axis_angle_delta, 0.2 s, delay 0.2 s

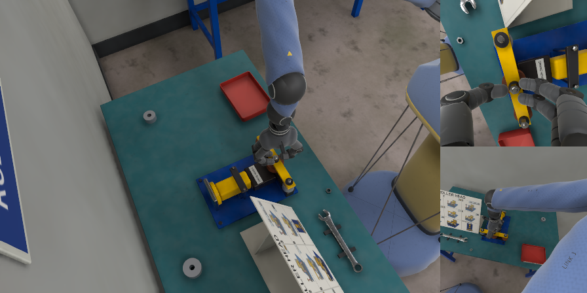R 619 -153 118, 0 0 -100, 97 -25 0, 18, tips 0 -22 159, 15 18 161, -15 19 161. Base. Camera 909 352 1182, -11 -50 -86, -93 35 -8

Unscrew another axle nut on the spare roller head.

position: 0.1 0.0 0.0; rotation: 0.00 0.00 -1.00 17.8; gripper: 1.7; thumb: 0.0 0.1 0.0; index: 0.0 0.0 -0.1; middle: 0.0 0.0 0.0
base: 0.0 0.0 0.0
